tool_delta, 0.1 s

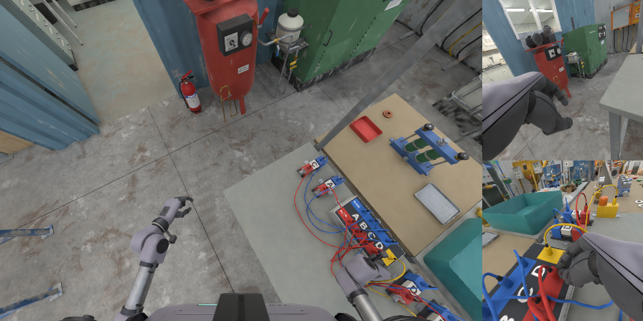R 583 813 -132, 47 74 47, 60 12 -79, 0, tips 12 48 121, 21 58 126, 5 44 74, -11 40 65, -27 38 59. L -240 778 81, 40 89 23, -6 28 -96, 12, tips 15 -27 125, 22 -65 125, 5 -44 74, -11 -40 66, -27 -38 60. Base. Head 0 69. Camera 893, 0 93 36, 100 0 0

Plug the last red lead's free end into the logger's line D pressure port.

R501498500499499499514t506473504i501506500m500500501r500500501l500500500 L501498501500500500500t500500500i500501500m500500500r500500500l500500500 B500500500
